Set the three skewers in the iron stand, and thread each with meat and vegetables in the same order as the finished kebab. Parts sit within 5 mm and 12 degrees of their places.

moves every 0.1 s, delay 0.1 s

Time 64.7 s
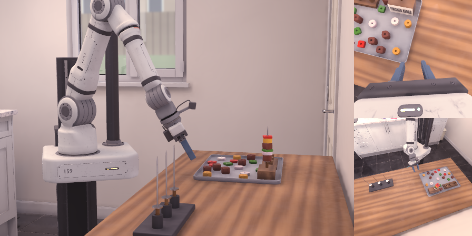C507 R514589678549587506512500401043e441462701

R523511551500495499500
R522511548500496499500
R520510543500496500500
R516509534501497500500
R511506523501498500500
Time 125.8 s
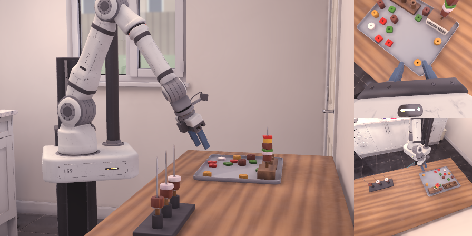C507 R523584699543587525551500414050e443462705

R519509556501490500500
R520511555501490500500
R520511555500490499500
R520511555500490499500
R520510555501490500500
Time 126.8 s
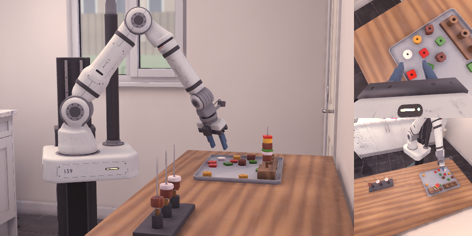C507 R542595755531587538577500436050e465473726

R508504520501496499500
R504502510
hold
hold
hold
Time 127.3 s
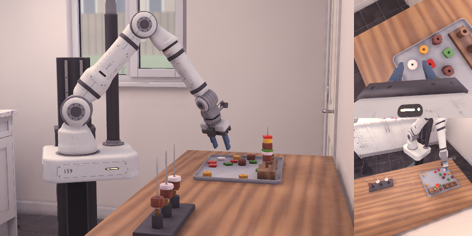C507 R544596760531586540579500439050e467475728

hold
R500507502499500500497
R501514505499500500496
R501521505
R501522503
R499519501500500500497
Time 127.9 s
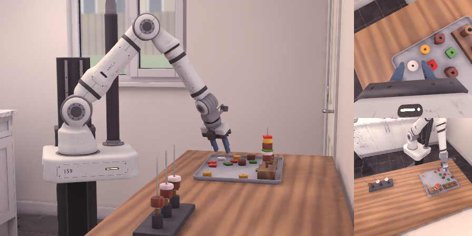C507 R545602762531587539579500439046e471479730

R500512501
R500506500500500500497
hold
R499500500500500500497
hold
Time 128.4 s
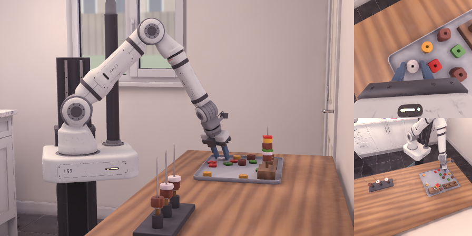C507 R545607762531587539579500439037e473481730

R500500500500500500497
hold
hold
R500500500500500500497
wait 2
R500492500
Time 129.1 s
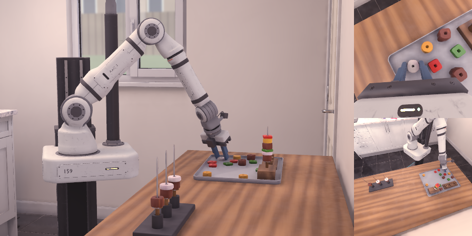C507 R545607762531587539579500439033e473481730

R500483499
R498471496500501500500
R496464489500502500500
R493463475500504500500
R489468462500506500500
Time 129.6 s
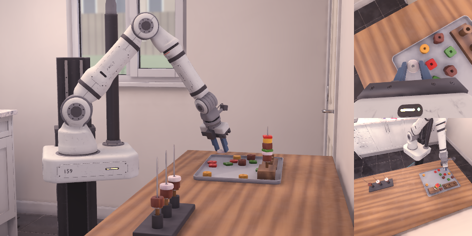C507 R544595759532587538578499437033e464473727

R485475452500507500500
R484481449500508500500
R484484448500508500500
R484484448500508501500
R484484447500508501500
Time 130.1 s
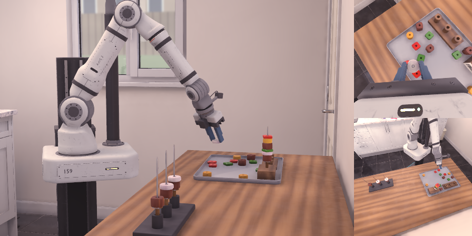C507 R536583734537587534569500427033e451464716

R483484447500508500500
R484485447500509500500
R483484448500509500500
R484484447499508500500
R484484447499508500500
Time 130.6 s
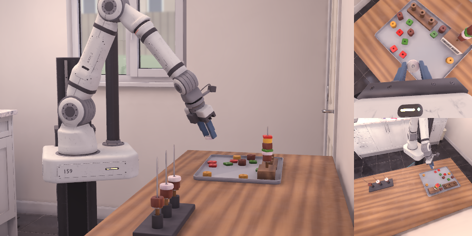C507 R528575707541586529557500418033e439460708

R484484447500508501500
R484484448500508501500
R484484447499508500500
R483485447499509500500
R483485447500509500500
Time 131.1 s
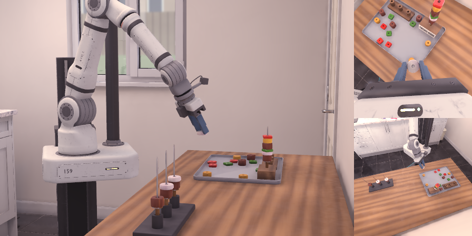C507 R519567679545587522545500411033e431458703

R484486447500508500500
R484487447500508500500
R484487446499508500500
R483487446499509500500
R483488446500509501500
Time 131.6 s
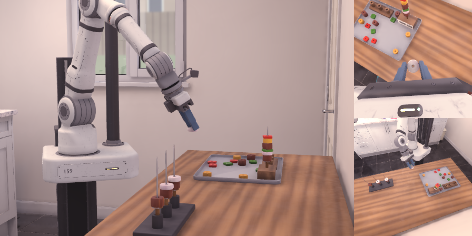C507 R511559652548586516531500405033e427459696

R483490446500509501500
R483491446499508500500
R483491446499508500500
R483491446500509500500
R483493445500509500500
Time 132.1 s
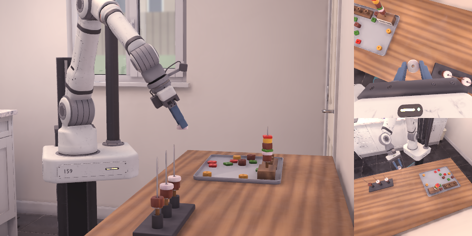C507 R502554624549587508516500401033e427462686

R483494445500509500500
R482495445499508500500
R482496446499508500500
R482498446500509500500
R483499445500509500500
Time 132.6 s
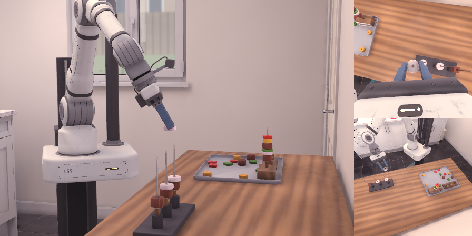C507 R493551596550587501502500400033e426468671

R483500445499509500500
R483501445499509500500
R482503445500509500500
R482505446500508500500
R484506451499507500500
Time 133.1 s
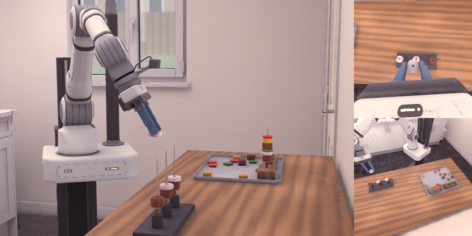C507 R484552567549587493486501401033e426481654

R487506459499507500500
R491504471499505500500
R494503480499503500500
R497501490
R499501497500501500500
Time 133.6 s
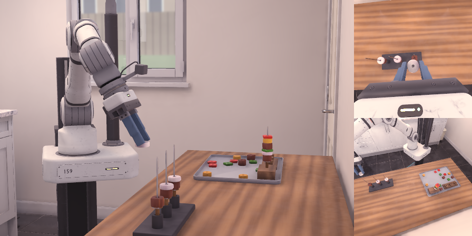C507 R479554550549587489477500403033e425490645

hold
hold
hold
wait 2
R505499500
R511499499
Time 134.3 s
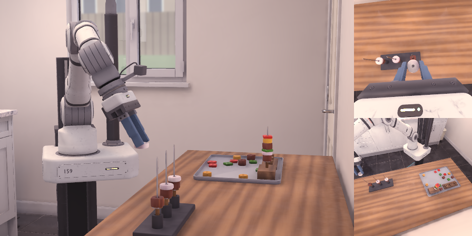C507 R479554550549587488477500403033e425490645

R519500497
R522502496
R518506497
R511510498
R505512499
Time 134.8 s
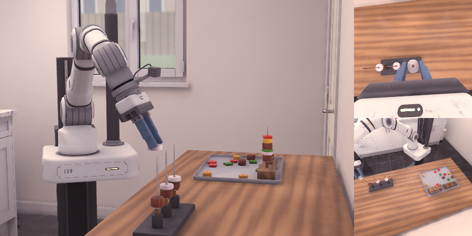C507 R488557549548587488477500403033e430495642

R502512500
R500513501
R500514501
R500521500
R500528500
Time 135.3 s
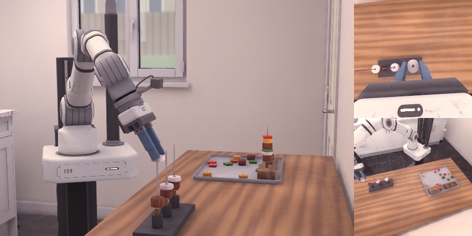C507 R488564549549587488477500403033e431496641

R499535500
R499537501
R499534501
R500528501
R500519500
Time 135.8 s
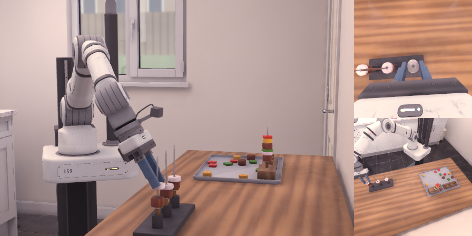C507 R488582549549587488477500403033e431501638

R500512500
hold
hold
hold
R500500500500500500512
hold
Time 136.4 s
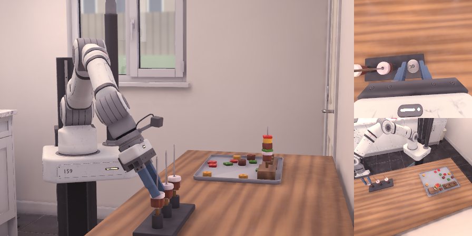C507 R488585548549587488477500403033e432502638

hold
hold
R499499501
R493496502
R486492504
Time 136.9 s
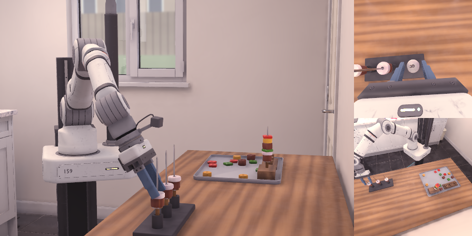C507 R488585549549587488477500403045e431502638

R475486508
R470483515500499500500
R477483530500498500500
R492487545500496500500
R506492554500495500500
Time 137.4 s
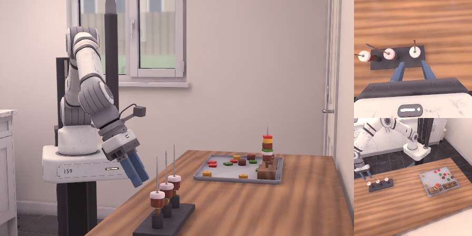C507 R477578558549586489478500402045e425487647

R513496556501494501500
R517498556501494501500
R518498555501495500500
R517498556500495500500
R516498556500495500500
